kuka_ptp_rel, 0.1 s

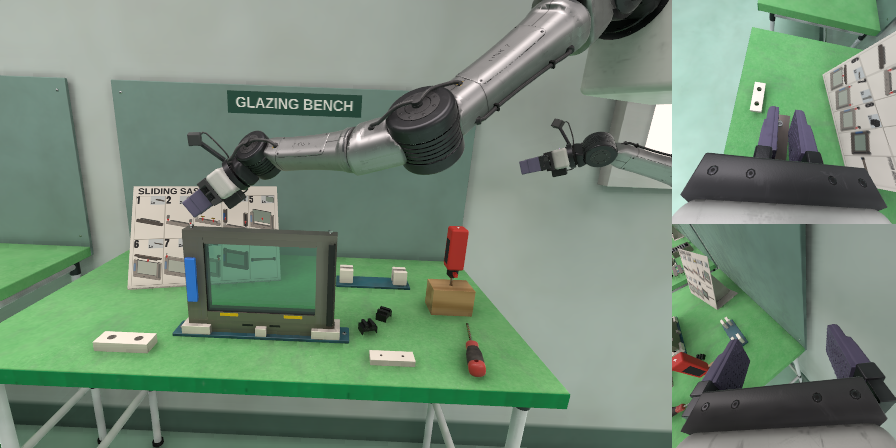R joints -20 31 -33 140 -18 -41 -148, 329 -116 366, 85 40 -34, 42 -91 0, 94. L joints 6 50 10 61 9 -43 -130, 437 809 290, 40 68 -61, 86 -51 -1, 16. Torso joints 682. Base. Camera -320 907 455, 84 -48 -26, -49 -87 4

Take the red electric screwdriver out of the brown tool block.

L: PTP_REL {A1 -4.54, A2 0.35, A3 1.11, A4 5.65, A5 -0.49, A6 -1.08, A7 0.70}
L: GRIP(56.0)
